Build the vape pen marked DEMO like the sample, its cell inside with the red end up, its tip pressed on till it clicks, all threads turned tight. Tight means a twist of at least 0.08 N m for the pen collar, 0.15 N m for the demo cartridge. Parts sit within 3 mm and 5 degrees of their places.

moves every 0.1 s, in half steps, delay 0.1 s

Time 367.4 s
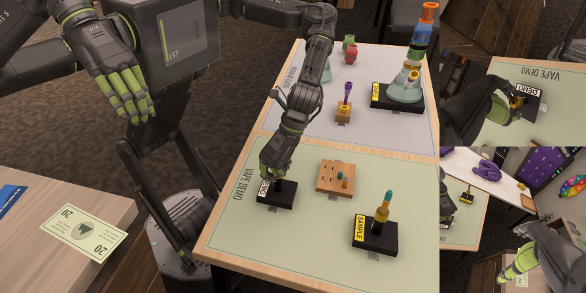C539 R454578381500600501572501430096t515488623i521606624m504606625r487607622l472604602e373571392 L529660419523596514580473553031t515476624i524430626m506430625r490461562l479461556e563588490

L502496501500404500500r500500502l500500502e508472508
L502498501502408501500r500500502
L504498502499408502500l500500502
L503500503499404502500r500499501
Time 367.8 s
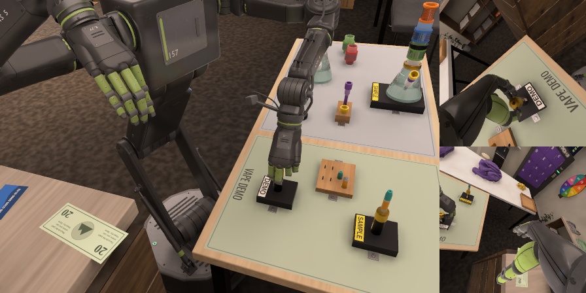C539 R454578381500600501572501430096t515488623i521606624m504606625r487607622l472604602e373571392 L529660419508596526526472592031t515476624i524430626m506430625r490461565l479462558e566583493

L503496503500402500500r500499501
L503498503500398500500
L503498503499392502500
L503498503499392502500e483510475
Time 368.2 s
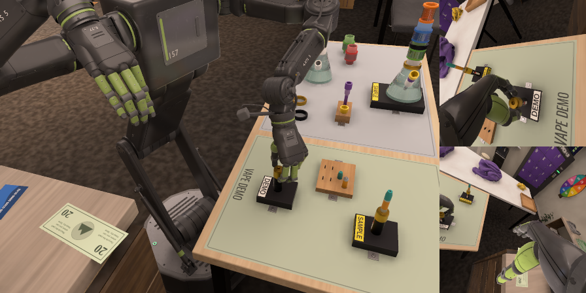C539 R454578381500600501572501430096t515488623i521606624m504606625r487607622l472604602e373571392 L529660419488596524456473585031t515476624i524430626m506430625r490460566l478461559e565583491

L504498506500390500500
L501498507500390500500e473514466
L499498506500388500500
L501498507500388500500
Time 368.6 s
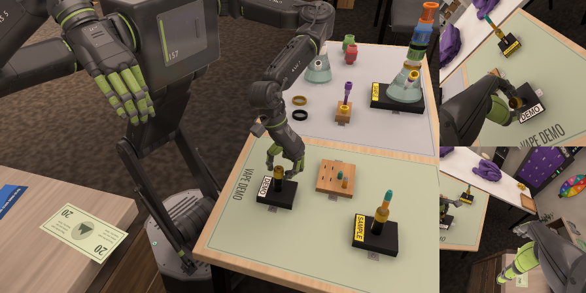C539 R454578381500600501572500430096t515488623i521606624m504606625r487607622l472604602e373571392 L529660419474596506407473526031t515476624i524430626m506430625r490460566l478461559e561586486

L499500508501390503500e471526472
L499500508499390502500e471522472
L498498505500398500500e473522477
L498498505500436500500
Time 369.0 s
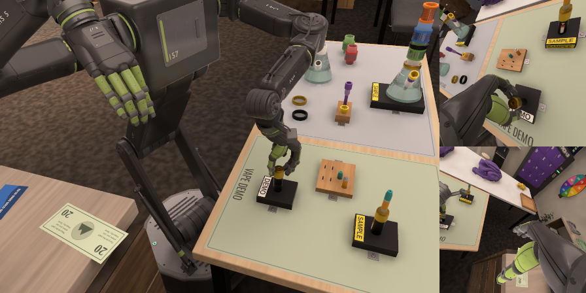C539 R454578381500600501572501430096t515488623i521606624m504606625r487607622l472604602e373571392 L529660419477596485419472449031t515476624i524430626m506430625r490460566l478461559e555591480

L500498504500478500500
hold
hold
Lt500496500i499506500m500504500
L500498500500502500500
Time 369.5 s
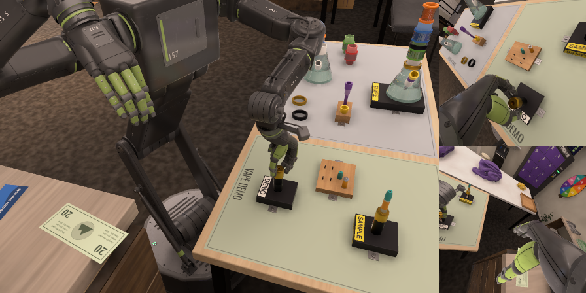C539 R454578381500600501572501430096t515488623i521606624m504606625r487607622l472604602e373571392 L529660419480596481429472435031t515476624i524430626m506430625r490460566l478461559e553593478

L500498500500510500500t500496500i500506500m500504500
L501498503500524500500t499500500i500502499m501500500
L502498501498550499500t500494499i500505499m500503499
L501498498498576499500t501487497i499507498m500505498r500500497l501499498
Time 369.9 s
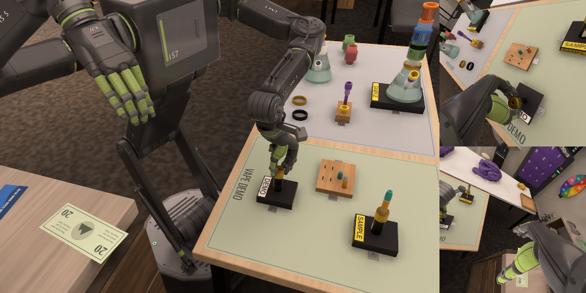C539 R454578381500600501572501430096t515488623i521606624m504606625r487607622l472604602e373571392 L529660419479596483424473441025t515474625i524434626m506433625r490460566l478461559e554593479

L501498498500594500500t502482495i499509497m500507497l501499497e522474519
L501498498500606500500t501484495m500507497r500500497
L501496498500610500500t501483495i498510497m500509497r500500497l501500498e526472525
L499496497500608500500i498509498r500500497l500500498
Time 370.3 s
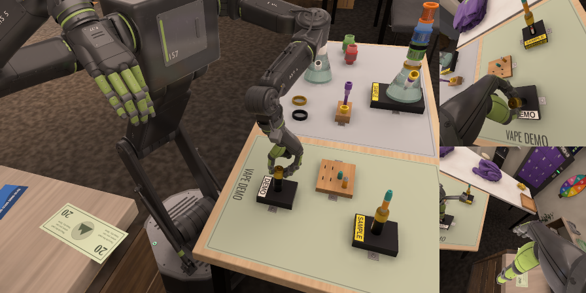C539 R454578381500600501572501430096t515488623i521606624m504606625r487607622l472604602e373571392 L529660419473596500404473502022t515472624i524436625m506434625r490460563l479460557e558588483

L498496499498608499500r500500497l500500498
L498496499498608499500r500500497l500500498e524482530
L497498501500608500500
L497496501500608500500r500499498l500499498
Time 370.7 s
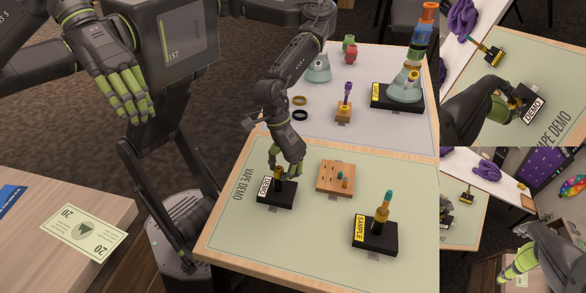C539 R454578381500600501572501430096t515488623i521606624m504606625r487607622l472604602e373572391 L529660419482596519435473571022t515472624i524436625m506434625r490460559l479460554e563584489

L497496501500604500500e511490516
L497496503500596500500e503486503
L498496504500594500500r499499499l500499499
L498498504500592500500
